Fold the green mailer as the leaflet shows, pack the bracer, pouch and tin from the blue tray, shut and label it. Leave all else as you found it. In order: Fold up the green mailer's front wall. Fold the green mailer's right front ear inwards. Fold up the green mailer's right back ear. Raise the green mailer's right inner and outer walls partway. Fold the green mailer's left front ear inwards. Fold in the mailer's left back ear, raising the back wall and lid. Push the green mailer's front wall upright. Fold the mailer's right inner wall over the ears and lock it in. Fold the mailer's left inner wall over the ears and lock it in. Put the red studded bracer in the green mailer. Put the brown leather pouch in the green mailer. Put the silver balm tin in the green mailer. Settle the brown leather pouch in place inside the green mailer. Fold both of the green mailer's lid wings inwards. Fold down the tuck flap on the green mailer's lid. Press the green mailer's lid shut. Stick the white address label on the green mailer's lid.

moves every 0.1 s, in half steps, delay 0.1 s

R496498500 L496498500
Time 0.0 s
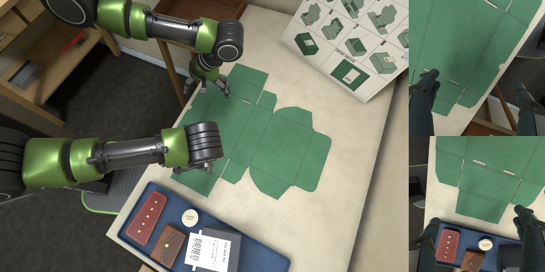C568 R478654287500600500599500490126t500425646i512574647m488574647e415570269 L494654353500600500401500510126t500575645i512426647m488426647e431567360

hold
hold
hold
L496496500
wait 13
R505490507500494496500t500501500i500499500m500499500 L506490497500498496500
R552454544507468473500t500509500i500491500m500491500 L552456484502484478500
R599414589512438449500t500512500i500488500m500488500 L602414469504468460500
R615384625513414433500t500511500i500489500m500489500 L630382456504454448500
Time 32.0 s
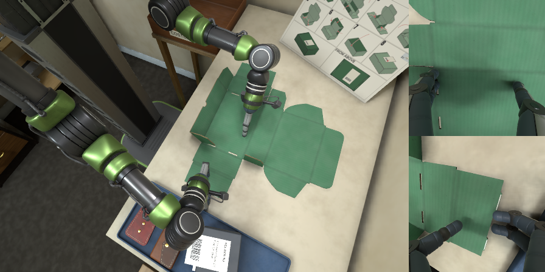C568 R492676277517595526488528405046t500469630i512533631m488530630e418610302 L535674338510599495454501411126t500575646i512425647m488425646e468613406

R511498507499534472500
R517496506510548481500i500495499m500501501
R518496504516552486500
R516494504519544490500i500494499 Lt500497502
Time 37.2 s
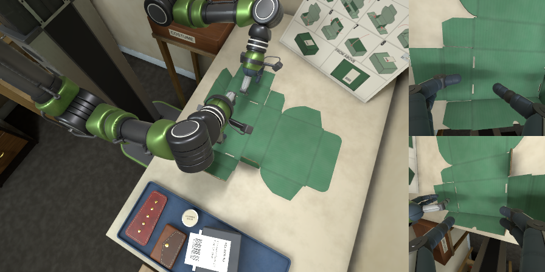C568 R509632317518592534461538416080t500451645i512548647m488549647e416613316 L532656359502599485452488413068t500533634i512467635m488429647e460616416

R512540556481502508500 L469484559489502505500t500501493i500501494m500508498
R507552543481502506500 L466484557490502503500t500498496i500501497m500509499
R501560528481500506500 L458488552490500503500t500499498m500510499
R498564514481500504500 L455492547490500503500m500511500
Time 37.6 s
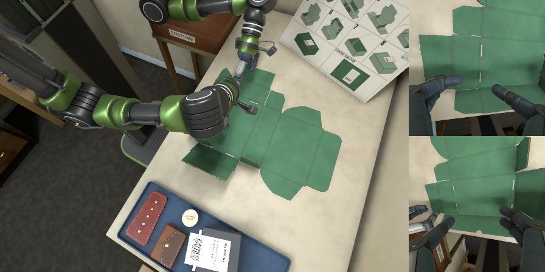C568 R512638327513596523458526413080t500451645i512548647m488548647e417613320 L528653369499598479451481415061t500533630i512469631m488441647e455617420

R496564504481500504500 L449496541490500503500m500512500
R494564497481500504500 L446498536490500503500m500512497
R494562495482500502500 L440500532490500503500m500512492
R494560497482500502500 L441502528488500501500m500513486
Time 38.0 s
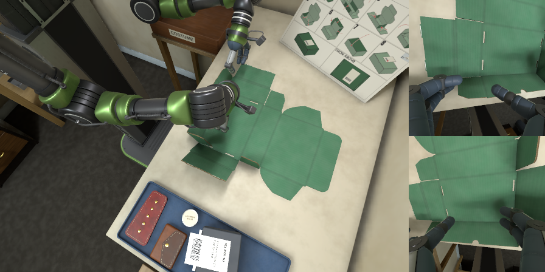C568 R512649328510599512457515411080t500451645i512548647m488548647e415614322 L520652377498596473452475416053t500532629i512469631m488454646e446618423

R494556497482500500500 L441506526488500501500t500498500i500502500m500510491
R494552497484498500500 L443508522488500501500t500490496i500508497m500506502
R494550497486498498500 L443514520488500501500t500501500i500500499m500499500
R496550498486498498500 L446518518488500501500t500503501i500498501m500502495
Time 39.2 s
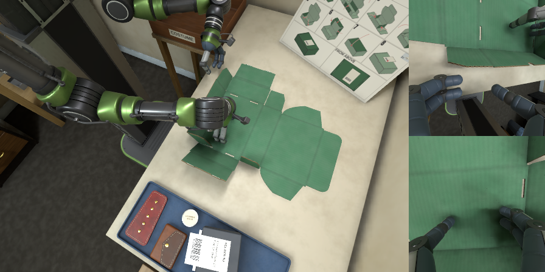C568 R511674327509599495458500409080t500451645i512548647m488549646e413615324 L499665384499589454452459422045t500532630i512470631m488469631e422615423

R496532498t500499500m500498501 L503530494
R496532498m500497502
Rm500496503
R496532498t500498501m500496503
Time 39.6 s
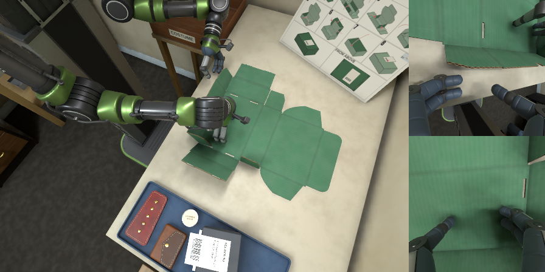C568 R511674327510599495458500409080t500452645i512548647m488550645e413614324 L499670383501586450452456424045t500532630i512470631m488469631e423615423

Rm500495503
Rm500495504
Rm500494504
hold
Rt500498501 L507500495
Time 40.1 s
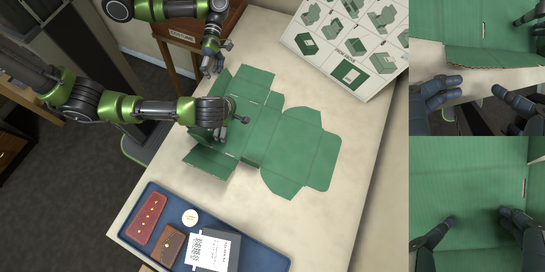C568 R511674327509599495458499409080t500452645i512548647m488550646e414614324 L499670383501586450452456424045t500532630i512470631m488469631e423615423

R496534498502500498500m500494503 L507502495
Rt500497501m500493503 L507502495
hold
hold
Rm500493503
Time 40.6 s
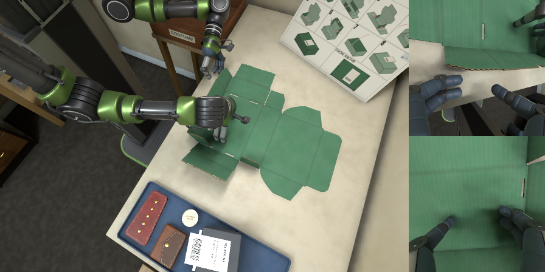C568 R511673327509599494458499409080t500451646i512548647m488549647e414614324 L500670383501586450452456424045t500532630i512470631m488469631e423615423

hold
L506500497
Rm500493502 L527498489500502500500
L551492477500504500500
Rt500497500 L570478467
Rm500492502 L575462458500504502500
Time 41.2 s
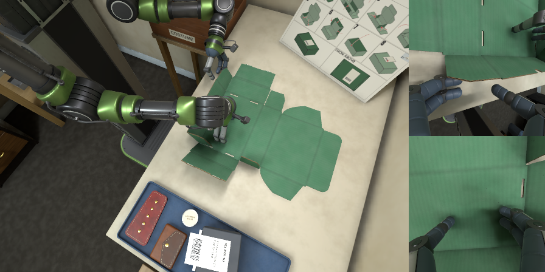C568 R511673327509599494458498409080t500451646i512548647m488549647e414614324 L503670381500586450451456424045t500532630i512470631m488469631e427616424

L567452441
L551450421
L526460406500500500500
L503472400
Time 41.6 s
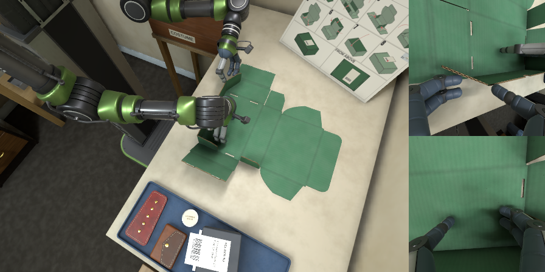C568 R511673327509599494458498409081t500451646i512548647m488549647e414614324 L514662370499586450450456425046t500532630i512469631m488469631e438617424

L480486409
L464496422i500502499
L450506438
L441516449m500503500
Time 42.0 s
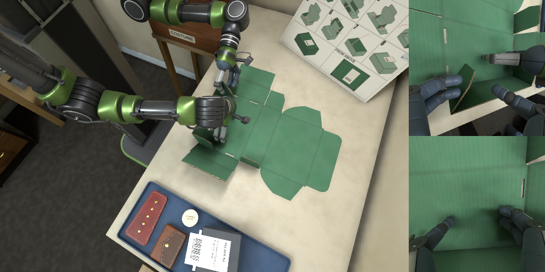C568 R511673327509599494458498409081t500451645i512548647m488549647e414614324 L511659355499587450450456425046t500532630i512469631m488467631e440617425

Rt500498500 L439524467m500503500
Rm500492502 L444526480m500503500
R498534500 L463520490
Rm500492502 L487506494
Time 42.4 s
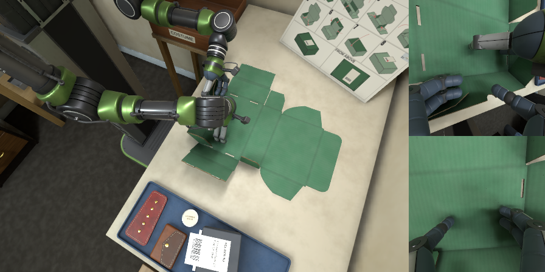C568 R511674327509599494458498409081t500450645i512548647m488548646e414614324 L500662350499587450450456425045t500532630i512470630m488470631e434617428

L524476499
Rm500491502 L556446504
L587422528508504501500
L609416552516508502500m500499500
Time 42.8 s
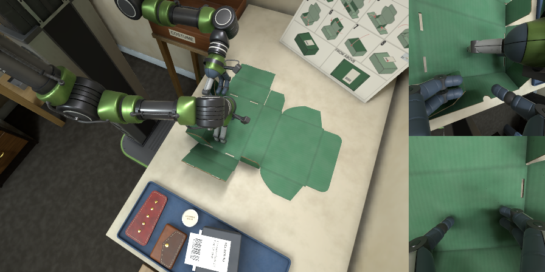C568 R511674327509599494458498409081t500450645i512548647m488549646e414614324 L504657350499586450450456425044t500532630i512470630m488471631e434617427

Rt500499501 L632434563522512504500
L651462557523514507500
L663502540523516509500
L664536524521516510500
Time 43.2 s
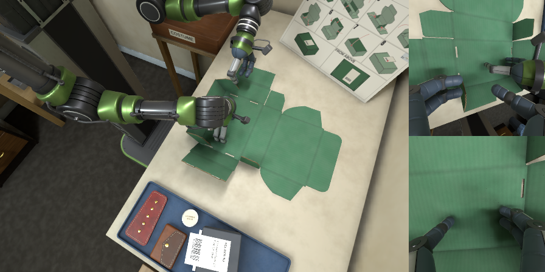C568 R511674327509599494458498409081t500451645i512548647m488549646e414614324 L526647360494591460446463424045t500532630i512470630m488470631e454617420

L650566510519516510500
L632584504515516512500
Rm500490502 L597594499513516509500
L567598497509514509500
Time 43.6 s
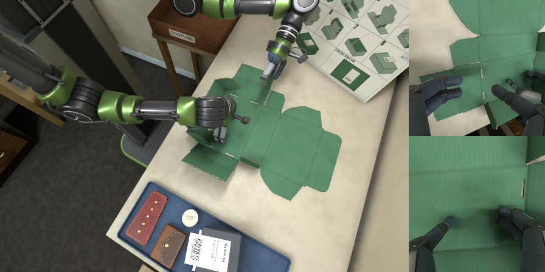C568 R511674327509599494458499409081t500451646i512548647m488549646e414614324 L549656363485594469442467426045t500532630i512470630m488470631e484608413

L539582496507510507500
L518552498
hold
hold
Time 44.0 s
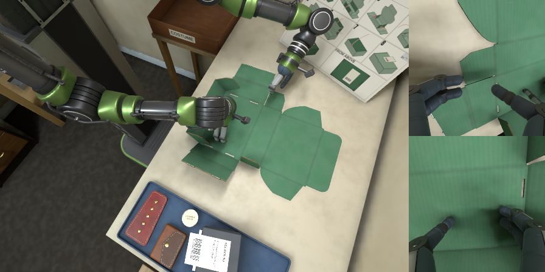C568 R511674327508599495458499409081t500451646i512548647m488549646e414614324 L558670362478594475438467429045t500532630i512470630m488470631e501596409

Rm500489502
hold
hold
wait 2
L500504500
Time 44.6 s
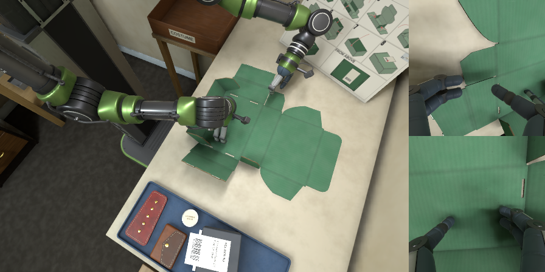C568 R511674327509599495458499409081t500451646i512548647m488549646e414614324 L557671362479595475438467429045t500532630i512470630m488470631e501596409

hold
Rm500488502
hold
hold
L502526496502500504500
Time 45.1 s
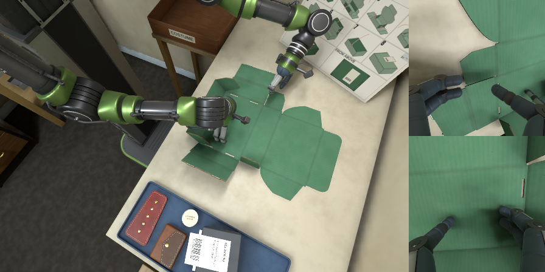C568 R511674327509599495458499409081t500451646i512548647m488549646e414614324 L557671363479594475438467429045t500532630i512470630m488470631e501596409

L502544496505500509500
L499542492
L497522488504502504500
L494508485500504500500
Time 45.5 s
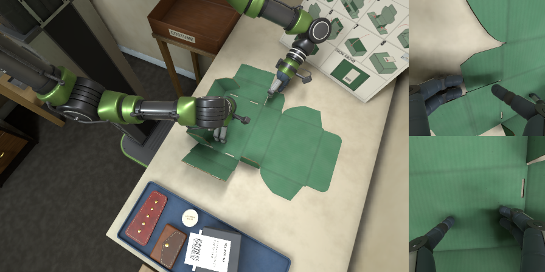C568 R511674327508599495458499409081t500451646i512548647m488549646e414614324 L557676362475594477439466428044t500532630i512470630m488470630e508590407

Rm500487502 L490506483498504498500i500499502
L492506485493504487500
L491506489486504476500
L491504491482506466500i500504502
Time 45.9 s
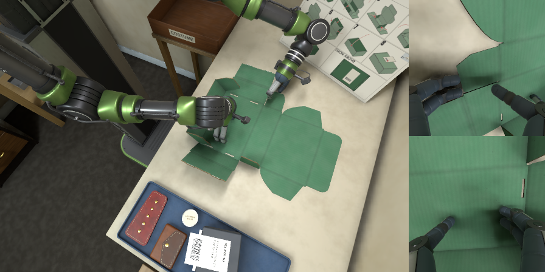C568 R511673327509599494457499409080t500451646i512548647m488549646e414614324 L556676361479595476437469429047t500532630i512466630m488470631e506592406

L491504493477506457500
Rm500486502 L493502493477500457500i500507500
L497500490477482471500i500509499
L502498484479462488500i500511498
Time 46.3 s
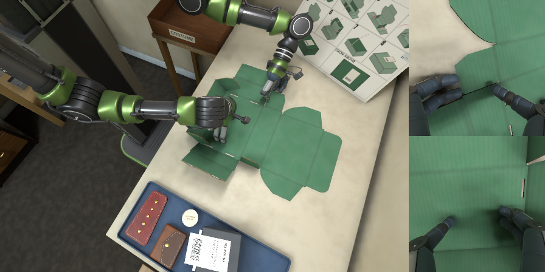C568 R511673327509599494457499410080t500451646i512548647m488549646e414614324 L556676360499594467430476433048t500532630i512463633m488470630e489605411

L506498481478450500500i500512498m500500501
Rm500485502 L506498481479450506500i500513497
L504496482481460510500i500513496m500502501
Rt500498500 L502492486482474514500
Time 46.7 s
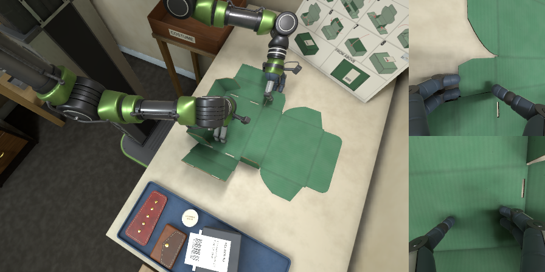C568 R511673327509599494457499410080t500451646i512548647m488549646e414614324 L558675358514589457450469419049t500532630i512466633m488466630e478610415

L500486486482486516500i500513495m500505501
Rm500484501 L498478486482494518500m500506501
L494468481486494521500i500514495m500507501
Rt500497500m500483501 L490462477488494519500i500514494m500508501
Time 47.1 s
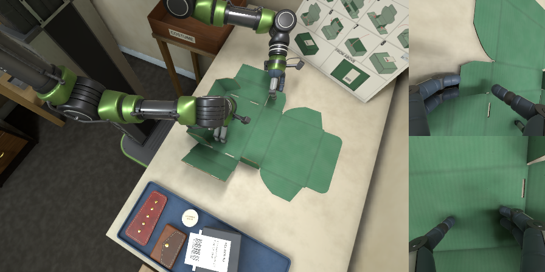C568 R511674327509599494457498410080t500452645i512548647m488550646e414614324 L558672358511586451461458418049t500532630i512467632m488465630e477611416

L485456468m500509501
Rt500497501 L480454462m500507500
L475454453498500504500i500506500m500500499
Rm500484502 L474456447498502502500i500501502m500497499
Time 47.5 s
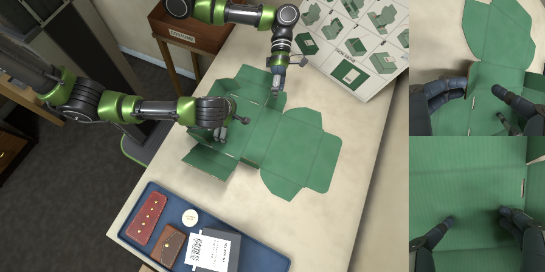C568 R511674326509599494457498410081t500450645i512548647m488548646e414614324 L556664353506585448466452419039t500532630i512478626m488473631e477611416

Rm500484502 L470462440496506502500i500498503
L467474436496512502500i500497503
L463488434498518500500i500496502
Rt500500501 L465502434500522500500i500496501m500499500
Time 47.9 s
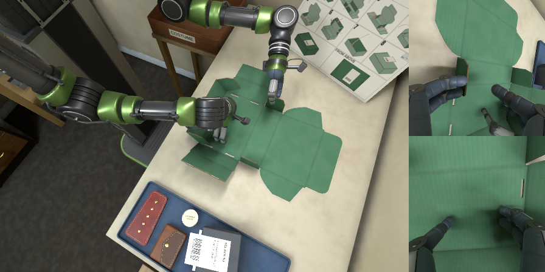C568 R511674326509599494457499410081t500450646i512548647m488548646e414614324 L550658343503584446463451421042t500532630i512476630m488470631e474612414

L467520438502524502500i500495501
L470536444502522504500i500495501
Rm500484502 L473554449501516506500
L479568453503508506500i500498500
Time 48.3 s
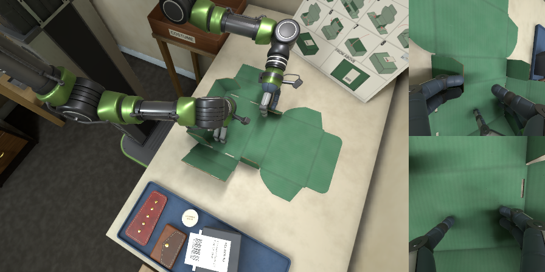C568 R511673326509599495457499410081t500450646i512548647m488548646e414614324 L544661333495585447453451426045t500532630i512471631m488469630e477610409

L486572464503502506500
Rt500499500 L490564477
L497542490
Rt500500499 L502514502504500500500t500499500i500501500
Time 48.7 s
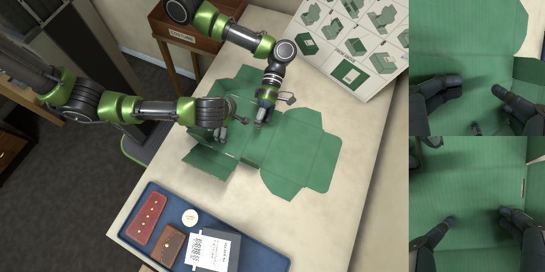C568 R511673326509599494457499410081t500450646i512548647m488548646e414614324 L542671327492585448453451427044t500532630i512470631m488471629e481608405

L506486517510498501500t500494498i500504499m500502501
L514466536518496500500t500489496i500508498m500504500
Rt500500501m500483502 L527458551528494497500t500484493i500512496m500510498
L532472560541494494500i500510497m500510498
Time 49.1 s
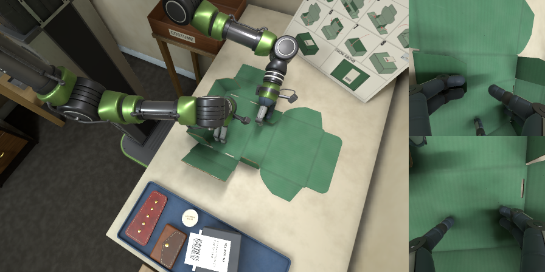C568 R511674326508599494457498410081t500450645i512548647m488548646e414614324 L543669331493589455454457422033t500524627i512475629m488474629e480608406

L533492562551494494500t500489495i500510497m500510497
L536506556553496494500t500494499i500507499m500507499
L537514544545498495500t500494500i500508499m500507499
L538516534537498496500t500494500m500506500
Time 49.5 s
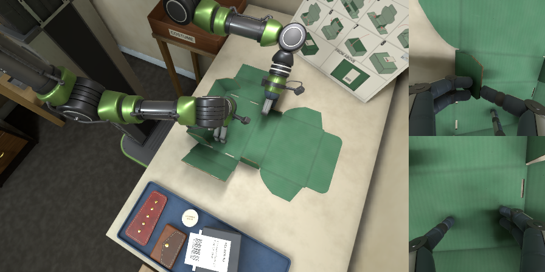C568 R511674327509599494457498410081t500450645i512548647m488548647e414614324 L548667341497598481455482413010t500513623i512486626m488485626e481608405

Rt500501501 L537518526528498497500t500493498i500507499m500507499
L534514522523500496500t500492497i500507499m500507498
L525510513514500498500i500507499m500507499
Lt500494498i500507499m500507499
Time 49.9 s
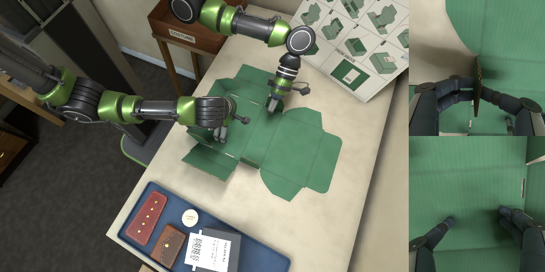C568 R511673327509599494457498410081t500451645i512548647m488549647e414614324 L554669347499600498455498411000t500507622i512491626m488490626e486605402

Lt500494499i500507498
Li500508498m500507498
L507506495500500500500t500493498i500508497m500508497
Rm500482501 Lt500493497i500509496
L507508495m500509496
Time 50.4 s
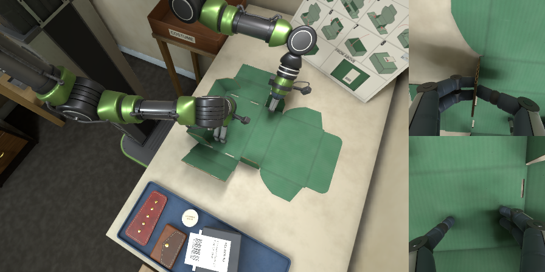C568 R511673327509599494457498410081t500451646i512548647m488549647e414614324 L554669348500600500456500410000t500506623i512491628m488491628e486604402

Li500510496
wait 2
L503504494498502500500
L499500494496504498500
L488494499495504491500
L477490506492502485500
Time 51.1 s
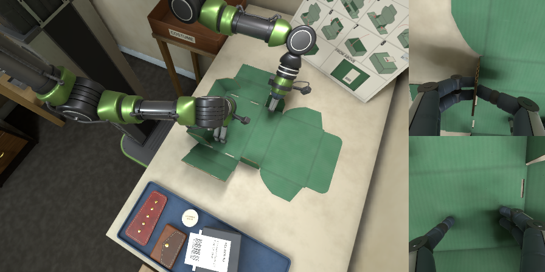C568 R511673327509599494457498410081t500450646i512548647m488548647e414614324 L554669348501600500455500411000t500506624i512492629m488491628e486605402

Rt500502501 L466488514488500481500t500491495i500511494m500510495
L460490518486500476500
L453496521485500474500
Rt500502500 L451502521485500472500t500490493m500510493
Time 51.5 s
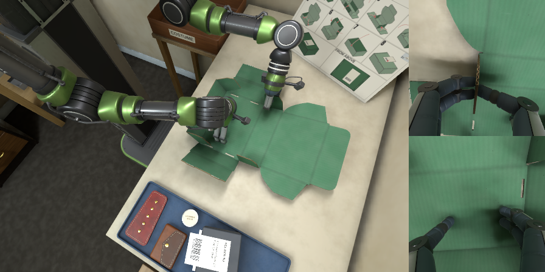C568 R511673326508599494457499410081t500450646i512548647m488548646e414614324 L551667349512599494454500411000t500506625i512492629m488492630e475610407

Rm500482501 L449510523485500474500
L451516521487502474500
L456522519487502474500
L460526518486502476500
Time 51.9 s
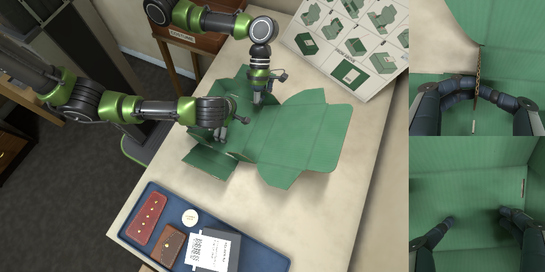C568 R511674327508599494457498410081t500450645i512548647m488548646e414614324 L544667352529595486455500411000t500506625i512492629m488492630e460616415

L466528514488500481500
L473526511490500485500
L481520506493500489500
Rt500503501
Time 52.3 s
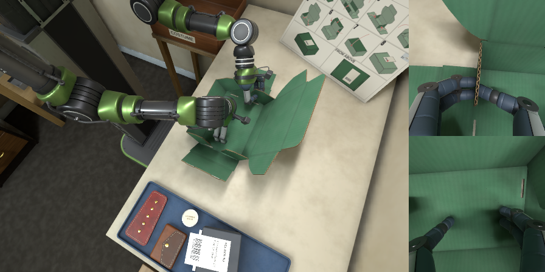C568 R511674327508599494457498410081t500450645i512548647m488548646e414614324 L540670355542589479455500411000t500506625i512492629m488492630e448617421

hold
L494508501500502502500
hold
Rt500503501
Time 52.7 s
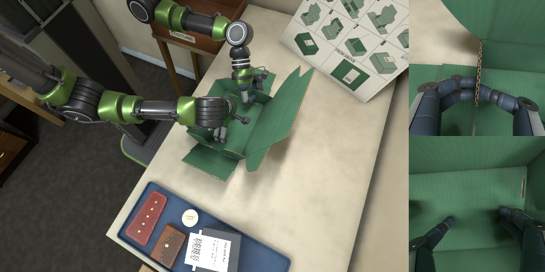C568 R511674327509599494457498410081t500450645i512548647m488548646e414614324 L539670355544587478455501411000t500506626i512492629m488492630e446617422

hold
R496516502t500509495i500492494m500487494 L494508499500500502500
R496482502t500512490i500488490m500487490 L496508500498500498500
R494436503500500496500t500514488i500491492m500487488 L496510500497500494500t500489492i500510496m500511492
R489380505497508490500t500506493i500495493m500497493 L492512501497500494500
